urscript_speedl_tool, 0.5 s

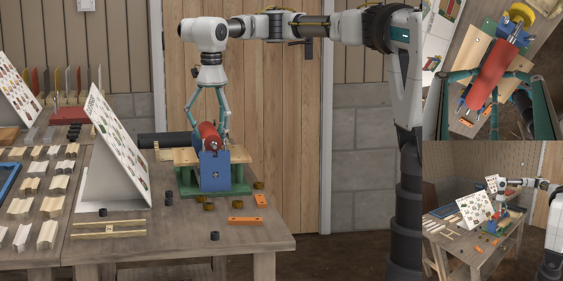R -6 456 1904, -1 100 0, 99 1 11, 48, tips 0 -38 199, 20 18 197, -19 18 197. Base. Camera 588, -1 24 97, 100 2 0

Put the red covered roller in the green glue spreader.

speedl(in_tool([-0.001, 0.000, 0.023, -0.01, 0.00, 0.00]), a=5)
rq_move(206)
set_thumb([0.000, 0.000, 0.000])
set_index([0.000, 0.000, 0.000])
set_middle([0.000, 0.000, 0.000])
set_base([0.000, 0.000, 0.000])
